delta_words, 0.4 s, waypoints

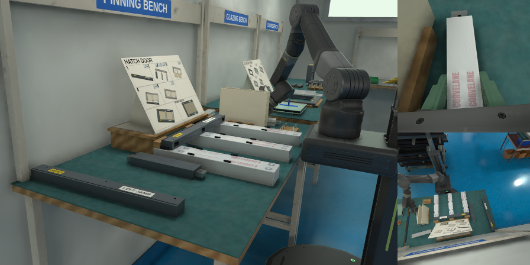R 297 397 1696, -67 72 19, 26 -1 97, 45. Base. Camera 1202, 1 28 96, 100 -4 0

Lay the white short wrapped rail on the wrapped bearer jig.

R right 1 up 3 tipaway 0 close 10
